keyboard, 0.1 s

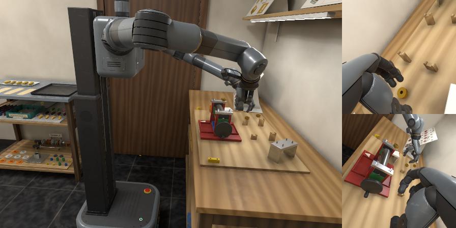R 289 296 840, 1 100 0, 32 -1 95, 28, tips 18 16 108, 27 77 109, 6 44 75, -13 40 66. L 456 453 1272, -1 100 -2, -85 0 53, 47, tips 17 -15 123, 26 -78 125, 6 -78 125, -13 -40 67. Base. Camera 1283, 2 37 93, 100 -4 0

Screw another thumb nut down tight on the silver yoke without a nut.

R> x1 L> d8 f6 q3
